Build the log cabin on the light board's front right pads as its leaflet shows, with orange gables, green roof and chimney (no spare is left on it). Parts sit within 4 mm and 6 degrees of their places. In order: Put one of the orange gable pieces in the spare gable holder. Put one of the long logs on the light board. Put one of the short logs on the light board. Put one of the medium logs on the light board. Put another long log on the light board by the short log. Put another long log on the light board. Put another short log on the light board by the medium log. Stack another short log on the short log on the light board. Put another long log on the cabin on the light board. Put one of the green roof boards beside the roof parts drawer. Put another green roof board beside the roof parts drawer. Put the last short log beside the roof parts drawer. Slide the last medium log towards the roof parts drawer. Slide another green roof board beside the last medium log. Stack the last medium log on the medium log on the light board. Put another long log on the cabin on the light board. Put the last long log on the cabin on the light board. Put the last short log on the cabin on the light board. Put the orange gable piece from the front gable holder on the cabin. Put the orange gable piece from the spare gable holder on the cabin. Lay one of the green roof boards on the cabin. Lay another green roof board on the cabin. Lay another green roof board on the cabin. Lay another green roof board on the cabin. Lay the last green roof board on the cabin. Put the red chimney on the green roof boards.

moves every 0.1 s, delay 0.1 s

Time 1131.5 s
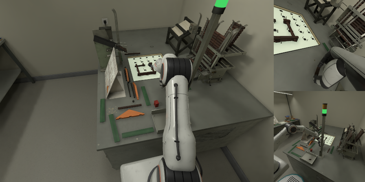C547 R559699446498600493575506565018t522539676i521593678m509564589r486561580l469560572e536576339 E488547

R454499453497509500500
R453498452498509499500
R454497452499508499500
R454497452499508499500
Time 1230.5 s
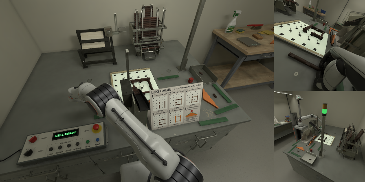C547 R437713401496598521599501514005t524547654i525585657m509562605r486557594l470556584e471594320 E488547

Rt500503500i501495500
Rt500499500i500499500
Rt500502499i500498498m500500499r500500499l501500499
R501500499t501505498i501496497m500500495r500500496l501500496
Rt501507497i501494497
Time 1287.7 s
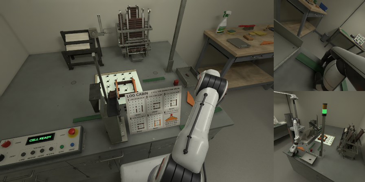C547 R651713426500600501598500522017t524540655i524595656m509562605r486557594l470555585e575596337 E488547

Rt500503498i501495498m500499495r500500496l501501496
Rm500500495r500500496
Rt500505499i500494499m500500495r500500496l501501496
Ri500495499m500500496r500500496
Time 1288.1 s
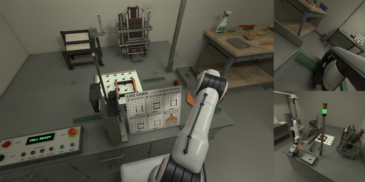C547 R651713426500600501598500522015t524541654i525593655m509562600r486557590l470556581e575596337 E488547

R500494499m500500496r500500496l501501497
R500485499t501506499i501495499m500500496r500501496l500501497
R498478497500499501500m500500496r500501496l500501497
R495474494499498502500t501506498i501495499m500500496r499501496l500501497
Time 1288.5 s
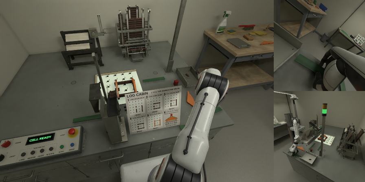C547 R651709426500600501598500522014t524541655i525591656m509562595r486558585l470558577e574594336 E488547

R487473489498496506500t501507498m500501496r499501496l500501497
R475472484497492512500
R461472485497488514500t501507497m500502498r500502498l500501498
R450472494498485513500
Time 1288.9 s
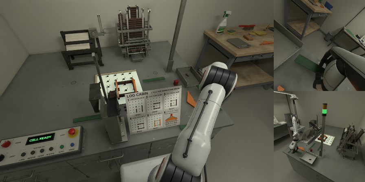C547 R639697421486599497593514533014t524542655i525591656m509563590r486559580l469559573e572578329 E488547

R443477507498484510500
R441483518498485506500r499502499
R439489525498485502500
R439493528497486500500
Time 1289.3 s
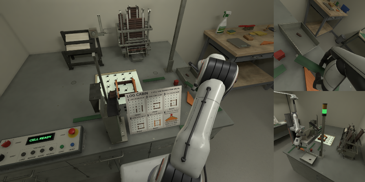C547 R617690426480598491583522551014t524542655i525591656m509564589r486561580l469559572e566572328 E488547

R438496527497487500500
R438497525498486501500
R438496522498485502500
R437495519498484503500
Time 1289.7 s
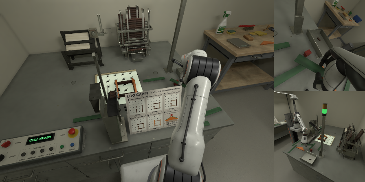C547 R587688438484597481569524568014t524542655i525591656m509564589r485561579l469559572e553573334 E488547

R436495518499484503500
R437495518499484503500
R436496519499484502500
R436496519500484501500
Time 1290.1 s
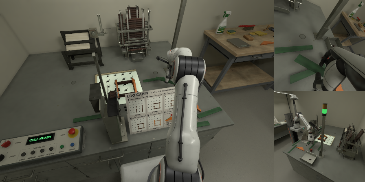C547 R563686445487596476552528581014t524542655i525591656m509564589r485561579l469559572e546574336 E488547

R436496518501485501500
R436496517501485501500
R436496517501485501500
R436496516501485502500
